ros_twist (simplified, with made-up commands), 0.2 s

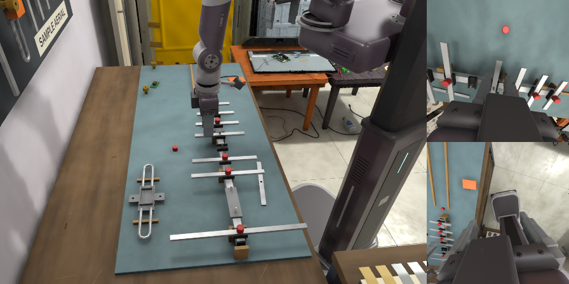R 344 68 260, 0 0 -100, 0 -100 0, 94. L 136 493 87, 0 -1 -100, 91 -42 0, 30. Base. Camera -537 903 667, 66 -42 -63, -53 -85 2

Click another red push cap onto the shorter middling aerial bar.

right_twist: {linear: {x: -0.002, y: 0.000, z: 0.001}, angular: {x: 0.00, y: 0.00, z: 0.00}}
right_gripper: {position: 0.094}
left_twist: {linear: {x: 0.122, y: -0.075, z: 0.037}, angular: {x: 0.01, y: 0.00, z: 0.69}}
left_gripper: {position: 0.030}
cmd_vel: {linear: {x: 0.000, y: 0.000}, angular: {z: 0.00}}
